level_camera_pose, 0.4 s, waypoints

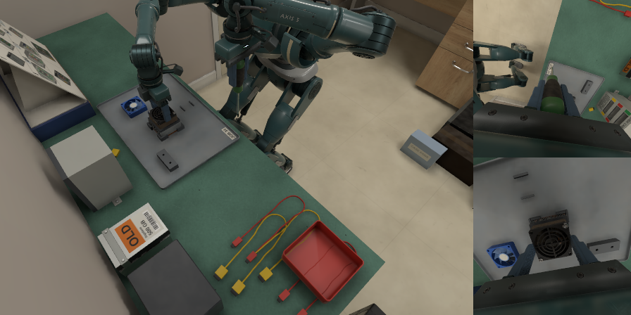R -254 695 677, -1 100 -1, 65 0 -76, 69. L -1 510 615, -2 100 1, -71 -1 -71, 29. Base. Camera 778, -1 82 58, 100 1 0
R436674419499600499565500424069 L500627404498600501429499429029 B500500500

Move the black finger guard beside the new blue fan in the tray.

R436671419500600499565500424065 L500627404498600501429499429000
